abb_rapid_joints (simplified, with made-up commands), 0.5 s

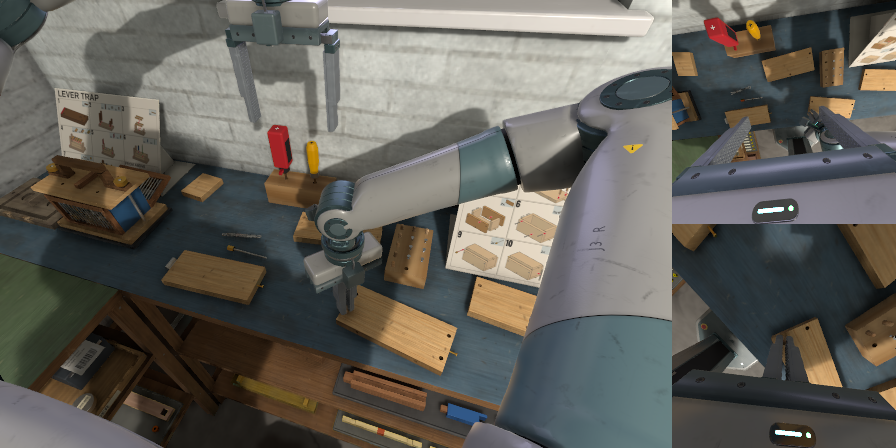R joints 104 20 -119 121 89 -63 54, 468 -57 46, 0 0 -100, 70 -72 0, 6. L joints 120 20 -94 87 -63 98 -113, 592 62 377, 0 0 -100, 0 -100 0, 128. Torso joints 712. Base. Camera 123 -168 636, 67 23 -70, 29 -96 -4
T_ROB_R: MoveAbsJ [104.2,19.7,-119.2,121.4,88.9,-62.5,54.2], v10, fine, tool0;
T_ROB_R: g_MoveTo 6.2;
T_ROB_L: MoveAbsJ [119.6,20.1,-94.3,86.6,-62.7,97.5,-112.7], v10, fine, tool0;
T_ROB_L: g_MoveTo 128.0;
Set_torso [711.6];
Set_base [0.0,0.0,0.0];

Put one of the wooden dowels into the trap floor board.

T_ROB_R: MoveAbsJ [103.3,19.5,-119.7,121.0,87.8,-62.2,54.4], v10, fine, tool0;
T_ROB_R: g_MoveTo 0.0;
T_ROB_L: MoveAbsJ [119.6,20.1,-94.3,86.4,-62.7,97.6,-112.8], v10, fine, tool0;
Set_base [0.0,-0.1,0.0];
